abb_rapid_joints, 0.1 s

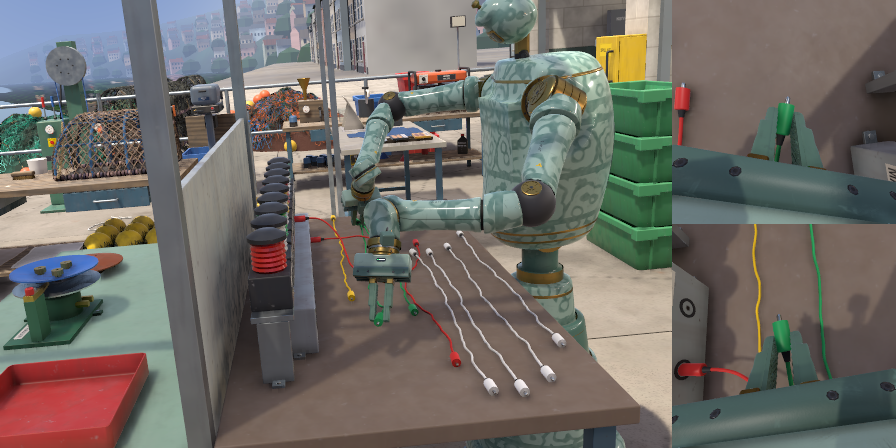R joints 93 25 -123 91 -144 105 -59, 483 -255 89, 11 -56 -82, -98 -18 -1, 16. L joints 38 50 -37 85 58 -110 128, 504 513 92, 17 54 -82, 96 -28 2, 16. Torso joints 388. Base. Camera 616 1700 593, -3 -97 -25, -100 5 -7
T_ROB_R: MoveAbsJ [92.8,24.5,-123.0,91.1,-144.0,104.8,-59.2], vmax, fine, tool0;
T_ROB_R: g_MoveTo 15.8;
T_ROB_L: MoveAbsJ [37.9,49.7,-37.2,84.5,57.8,-109.8,127.9], vmax, fine, tool0;
T_ROB_L: g_MoveTo 15.9;
Set_torso [387.8];
Set_base [0.0,0.0,0.0];

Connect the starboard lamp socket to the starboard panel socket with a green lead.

T_ROB_R: MoveAbsJ [98.4,26.1,-124.3,97.7,-144.3,104.7,-63.3], vmax, fine, tool0;
T_ROB_R: g_MoveTo 0.3;
T_ROB_L: MoveAbsJ [37.7,54.1,-35.6,91.5,61.5,-109.8,121.5], vmax, fine, tool0;
T_ROB_L: g_MoveTo 0.0;
